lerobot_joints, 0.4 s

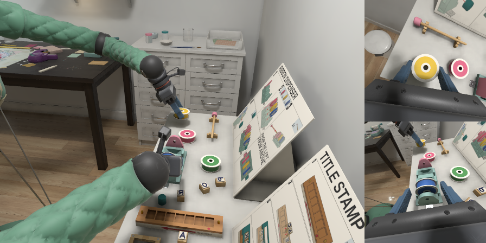R joints 25 67 -40 115 -71 41 -56, 675 -276 74, 29 82 -50, 95 -31 4, 74. L joints 63 38 -77 111 -138 75 -117, 786 50 55, 50 -15 -85, -20 -98 5, 63. Torso joints 666. Base. Camera 587 -900 549, 19 85 -49, 98 -20 1
{"right_j1.pos": 25.2, "right_j2.pos": 66.6, "right_j3.pos": -39.8, "right_j4.pos": 115.4, "right_j5.pos": -70.5, "right_j6.pos": 40.9, "right_j7.pos": -56.3, "right_grip.pos": 68, "left_j1.pos": 63.0, "left_j2.pos": 37.5, "left_j3.pos": -77.1, "left_j4.pos": 111.3, "left_j5.pos": -137.6, "left_j6.pos": 75.1, "left_j7.pos": -117.5, "left_grip.pos": 57, "t1.pos": 666.3, "forward.pos": 0.0, "left.pos": 0.0, "turn_left.pos": 0.0}

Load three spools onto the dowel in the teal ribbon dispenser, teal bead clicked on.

{"right_j1.pos": 31.9, "right_j2.pos": 67.9, "right_j3.pos": -42.7, "right_j4.pos": 117.2, "right_j5.pos": -79.5, "right_j6.pos": 51.1, "right_j7.pos": -56.9, "right_grip.pos": 68, "left_j1.pos": 64.2, "left_j2.pos": 35.7, "left_j3.pos": -71.7, "left_j4.pos": 110.2, "left_j5.pos": -123.4, "left_j6.pos": 81.9, "left_j7.pos": -109.2, "left_grip.pos": 45, "t1.pos": 666.2, "forward.pos": -0.2, "left.pos": 0.0, "turn_left.pos": 0.0}
